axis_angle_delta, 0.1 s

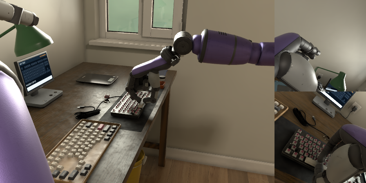R 606 -680 34, 5 0 -100, 99 -10 5, 0, tips 29 66 195, 32 98 198, 11 79 110, -18 75 98, -39 73 89. L 752 84 503, 12 -97 -19, -98 -9 -16, 168, tips 26 18 216, 37 -182 218, 7 -183 219, -22 -184 213, -49 -181 180. Camera 324 543 547, 23 -91 -34, -97 -25 3

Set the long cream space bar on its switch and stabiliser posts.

right position: 0.0 0.0 0.0; rotation: -0.03 0.06 -1.00 0.9; thumb: 0.1 0.5 -0.2; index: 0.1 -0.6 -0.3; middle: 0.0 0.0 0.0; ring: 0.0 0.0 -0.1; little: 0.1 0.0 0.0
left position: 0.0 0.0 0.0; rotation: -0.34 -0.84 0.43 0.1
